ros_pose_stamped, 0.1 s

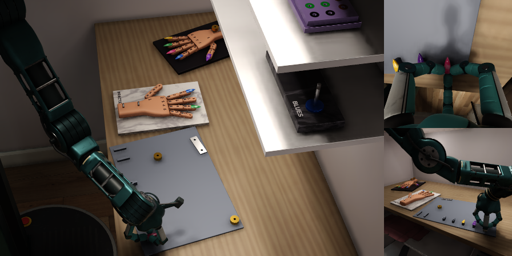R 374 -325 19, 0 0 -100, -33 -94 0, 9, tips 0 -15 136, 11 7 136, -9 5 136. Base. Camera 336 -1238 1389, 12 69 -72, 99 -16 0
pose: {position: {x: 0.3736, y: -0.3254, z: 0.0188}, orientation: {x: 0.985, y: -0.170, z: 0.002, w: 0.002}}
gripper: {position: 0.0094}
thumb: {thumb_x: 0.0000, thumb_y: -0.0154, thumb_z: 0.1360}
index: {index_x: 0.0114, index_y: 0.0066, index_z: 0.1358}
middle: {middle_x: -0.0090, middle_y: 0.0052, middle_z: 0.1357}
base: {forward: 0.0000, left: 0.0000, turn_left: 0.000}

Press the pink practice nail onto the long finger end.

pose: {position: {x: 0.3747, y: -0.3259, z: 0.0288}, orientation: {x: 0.985, y: -0.170, z: 0.002, w: 0.002}}
gripper: {position: 0.0061}
thumb: {thumb_x: 0.0000, thumb_y: -0.0142, thumb_z: 0.1359}
index: {index_x: 0.0098, index_y: 0.0058, index_z: 0.1347}
middle: {middle_x: -0.0070, middle_y: 0.0038, middle_z: 0.1344}
base: {forward: 0.0002, left: 0.0000, turn_left: 0.001}
